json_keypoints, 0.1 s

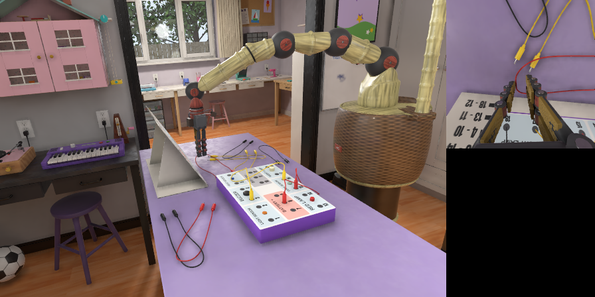R 853 -48 49, 1 0 -100, -39 92 0, 23. Base. Camera 847 1167 490, -8 -94 -34, -99 11 -6
{"arm": {"points": [851.6, -47.7, 168.6, 861.2, -67.7, 48.7, 844.3, -27.7, 48.6]}, "base": [0.0, 0.0, 0.000]}

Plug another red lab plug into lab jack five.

{"arm": {"points": [844.7, -33.6, 207.8, 853.2, -55.6, 87.9, 838.3, -11.8, 87.7]}, "base": [0.1, -0.2, 0.000]}
